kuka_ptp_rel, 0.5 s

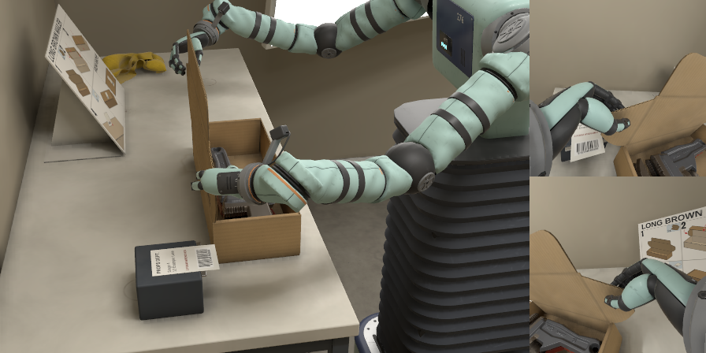R joints 44 35 1 71 104 -75 42, 637 -231 214, 0 88 -47, 100 0 0, 14, tips 13 26 105, 18 52 105, 3 53 105. L joints 53 20 41 62 88 -109 40, 636 298 213, 0 -88 -47, -100 0 0, 12, tips 13 -27 104, 18 -52 105, 4 -52 105. Torso joints 260. Base. Camera 737 1371 818, -15 -86 -49, -98 17 0

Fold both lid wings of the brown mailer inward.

R: GRIP(0.0)
R: SET_thumb({thumb_x -0.3, thumb_y 7.3, thumb_z 0.1})
R: SET_index({index_x 0.0, index_y -6.6, index_z 0.2})
R: SET_middle({middle_x 0.0, middle_y -7.4, middle_z 0.1})
L: GRIP(0.0)
L: SET_thumb({thumb_x 0.1, thumb_y -5.7, thumb_z 0.6})
L: SET_index({index_x 0.0, index_y 9.1, index_z 0.3})
L: SET_middle({middle_x 0.0, middle_y 7.3, middle_z 0.1})
